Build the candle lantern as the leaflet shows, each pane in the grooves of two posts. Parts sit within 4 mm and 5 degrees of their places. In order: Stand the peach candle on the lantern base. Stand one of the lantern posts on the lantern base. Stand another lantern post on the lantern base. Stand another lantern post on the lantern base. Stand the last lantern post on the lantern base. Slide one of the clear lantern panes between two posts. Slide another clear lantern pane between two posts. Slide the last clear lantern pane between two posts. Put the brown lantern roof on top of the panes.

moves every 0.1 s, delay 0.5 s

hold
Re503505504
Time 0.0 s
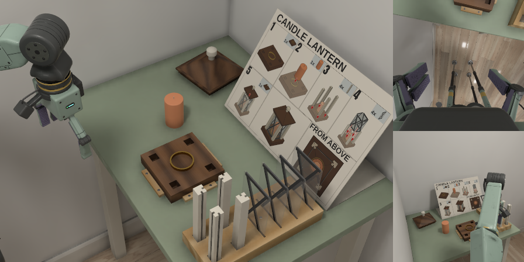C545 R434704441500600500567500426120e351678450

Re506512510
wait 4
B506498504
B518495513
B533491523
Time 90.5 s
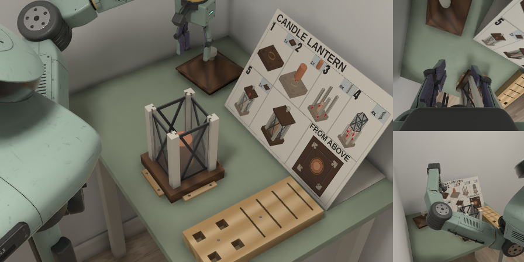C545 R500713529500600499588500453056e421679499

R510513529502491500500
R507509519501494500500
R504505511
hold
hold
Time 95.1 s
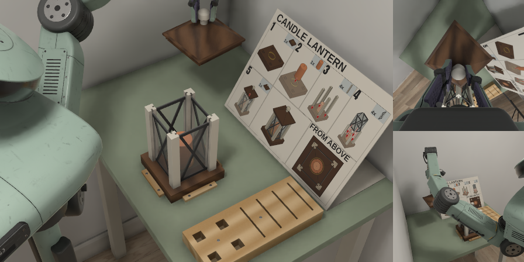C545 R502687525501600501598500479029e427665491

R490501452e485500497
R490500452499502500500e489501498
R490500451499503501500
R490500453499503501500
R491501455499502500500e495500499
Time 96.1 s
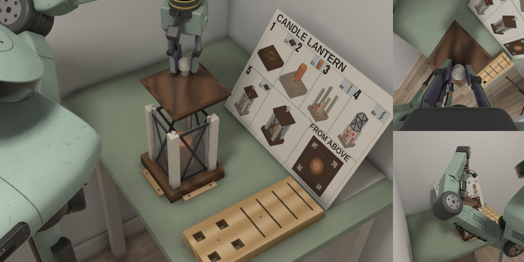C545 R492686475500600501596500471029e410661486

hold
hold
hold
hold
R500501500
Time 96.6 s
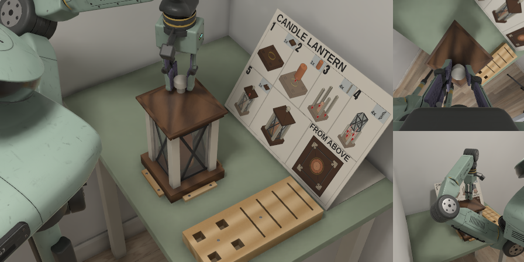C545 R491689469500600500595500469029e411665490

R500503501
R500504501
R500504501
R500504500
R500504500
R500504500
R500505500
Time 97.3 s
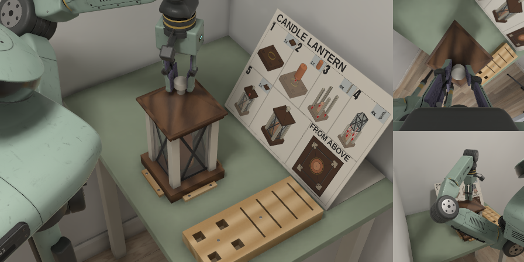C545 R491690469501600500595500469029e411666490

R500505500
R500505500
R500503500
hold
R500499500
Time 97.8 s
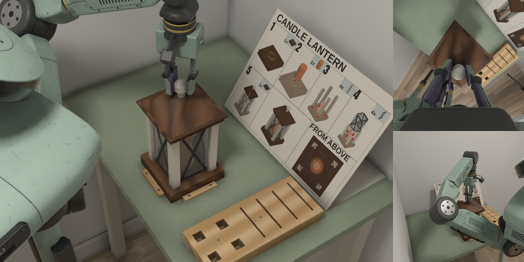C545 R491693469501600500595500469029e410667491

hold
hold
hold
hold
hold
R500500500500500500527
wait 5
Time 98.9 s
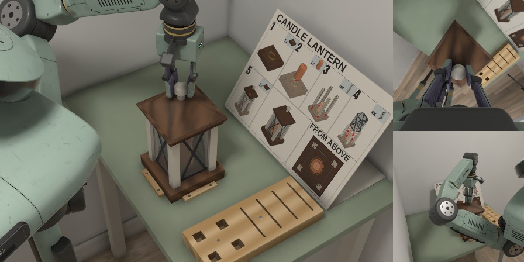C545 R491694469501600500595500469029e410668491

hold
hold
R500498500
R500491500
R500484499
